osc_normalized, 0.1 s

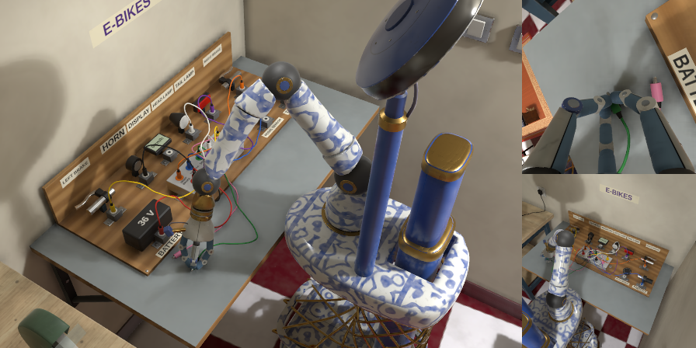R 349 372 26, -6 44 -90, 51 -76 -41, 1, tips 0 -3 142, 9 4 145, -11 -1 145. Base. Camera -342 1078 1387, 38 -58 -72, -84 -54 -1

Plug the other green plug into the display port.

[0.000, 0.000, 0.000, 0.000, 0.000, 0.000, 0.97, 0.000, 0.000, 0.000, 0.000, 0.000, 0.000, 0.000, 0.000, 0.000, 0.000, 0.000, 0.000]
